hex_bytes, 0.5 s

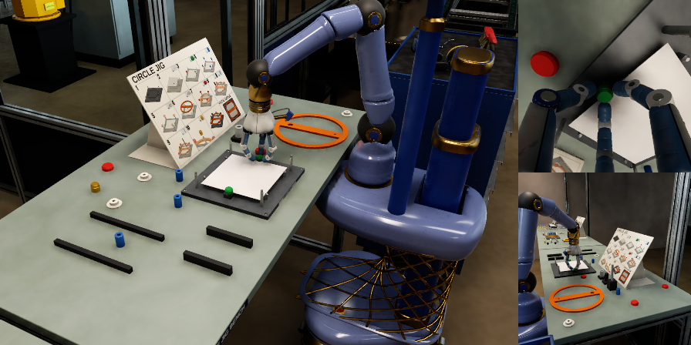R 4 706 1226, 0 100 1, -19 1 -98, 24, tips 0 -20 146, 18 10 147, -17 10 147. Base. Camera 747, 0 53 85, 100 0 0

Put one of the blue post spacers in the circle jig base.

8C94DE7067FB7FA86AC6C8007C780182681B8017DB813801800800800
